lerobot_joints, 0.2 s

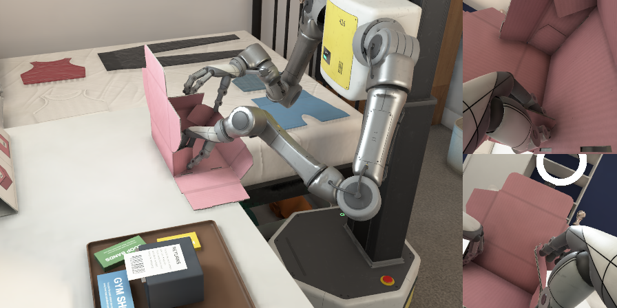R joints 7 22 -41 140 -15 -62 44, 509 -66 889, 54 35 -76, 76 16 62, 99, tips 9 -5 135, 24 111 135, 6 109 135, -12 110 131. L joints 20 37 -35 126 20 -62 0, 599 146 801, 47 5 -88, -57 78 -25, 0, tips 17 -44 133, 24 -56 135, 7 -58 135, -11 -61 129. Torso joints 629. Base. Camera 779 1400 1578, -20 -84 -51, -97 23 1
{"right_j1.pos": 7.0, "right_j2.pos": 21.6, "right_j3.pos": -41.0, "right_j4.pos": 140.5, "right_j5.pos": -15.5, "right_j6.pos": -62.4, "right_j7.pos": 43.6, "right_grip.pos": 95, "right_thumb_x.pos": 9.4, "right_thumb_y.pos": -5.1, "right_thumb_z.pos": 134.5, "right_index_x.pos": 24.2, "right_index_y.pos": 110.6, "right_index_z.pos": 135.1, "right_middle_x.pos": 6.4, "right_middle_y.pos": 109.3, "right_middle_z.pos": 135.2, "right_ring_x.pos": -11.5, "right_ring_y.pos": 110.1, "right_ring_z.pos": 131.5, "left_j1.pos": 19.6, "left_j2.pos": 36.8, "left_j3.pos": -35.4, "left_j4.pos": 126.1, "left_j5.pos": 19.9, "left_j6.pos": -61.5, "left_j7.pos": 0.3, "left_grip.pos": 0, "left_thumb_x.pos": 17.5, "left_thumb_y.pos": -43.7, "left_thumb_z.pos": 133.3, "left_index_x.pos": 23.9, "left_index_y.pos": -56.3, "left_index_z.pos": 134.6, "left_middle_x.pos": 6.8, "left_middle_y.pos": -58.0, "left_middle_z.pos": 134.8, "left_ring_x.pos": -10.6, "left_ring_y.pos": -60.8, "left_ring_z.pos": 129.1, "t1.pos": 629.0, "forward.pos": 0.0, "left.pos": 0.0, "turn_left.pos": 0.0}

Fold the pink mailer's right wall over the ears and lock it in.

{"right_j1.pos": 10.3, "right_j2.pos": 21.7, "right_j3.pos": -39.8, "right_j4.pos": 137.4, "right_j5.pos": -11.7, "right_j6.pos": -62.3, "right_j7.pos": 43.4, "right_grip.pos": 100, "right_thumb_x.pos": 8.3, "right_thumb_y.pos": -11.7, "right_thumb_z.pos": 132.8, "right_index_x.pos": 26.4, "right_index_y.pos": 115.7, "right_index_z.pos": 133.5, "right_middle_x.pos": 6.3, "right_middle_y.pos": 110.1, "right_middle_z.pos": 135.0, "right_ring_x.pos": -11.5, "right_ring_y.pos": 111.3, "right_ring_z.pos": 131.5, "left_j1.pos": 19.1, "left_j2.pos": 36.6, "left_j3.pos": -35.4, "left_j4.pos": 125.4, "left_j5.pos": 19.6, "left_j6.pos": -60.7, "left_j7.pos": 0.2, "left_grip.pos": 0, "left_thumb_x.pos": 13.5, "left_thumb_y.pos": -68.5, "left_thumb_z.pos": 122.4, "left_index_x.pos": 21.0, "left_index_y.pos": -38.4, "left_index_z.pos": 125.5, "left_middle_x.pos": 5.9, "left_middle_y.pos": -48.1, "left_middle_z.pos": 129.8, "left_ring_x.pos": -10.6, "left_ring_y.pos": -54.9, "left_ring_z.pos": 126.3, "t1.pos": 628.4, "forward.pos": 0.0, "left.pos": 0.1, "turn_left.pos": 0.0}
